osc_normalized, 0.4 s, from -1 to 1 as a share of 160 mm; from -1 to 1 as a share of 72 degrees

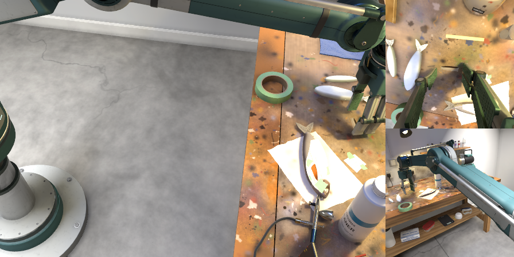R 1237 98 905, 1 0 -100, 28 -96 0, 76. Camera 903 -684 1742, -10 61 -78, 98 17 0

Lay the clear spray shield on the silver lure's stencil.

[-0.001, -0.001, -0.012, 0.000, 0.000, 0.000, 0.08]
